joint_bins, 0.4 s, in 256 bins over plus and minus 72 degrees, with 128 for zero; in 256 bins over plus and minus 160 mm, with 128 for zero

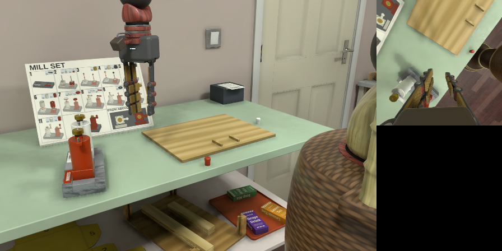R joints -25 10 34 88 1 48 85, 543 243 1026, 0 1 -100, -87 -49 0, 35. Torso joints 265. Camera -176 615 1253, 77 -55 -33, -59 -81 -2

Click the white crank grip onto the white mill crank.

143 124 131 134 127 123 105 68 128
